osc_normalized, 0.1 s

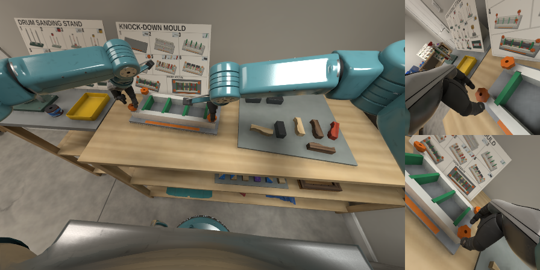R 521 -6 921, 0 0 -100, 100 2 0, 25, tips 15 19 124, 16 74 125, 6 43 74. L 549 325 921, 0 0 -100, -35 -94 0, 25, tips 16 -19 124, 16 -74 125, 6 -43 74. Base. Camera 163 6 1291, 57 4 -82, 7 -100 0

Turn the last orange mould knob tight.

[-0.004, 0.000, -0.023, 0.000, 0.001, 0.316, 0.60, -0.002, 0.012, 0.000, -0.002, -0.011, -0.004, 0.000, 0.000, 0.000, 0.003, 0.002, -0.024, 0.006, 0.001, 0.023, 0.60, 0.000, -0.010, 0.000, 0.001, 0.014, -0.001, 0.000, 0.000, 0.000, 0.000, 0.000, 0.000]
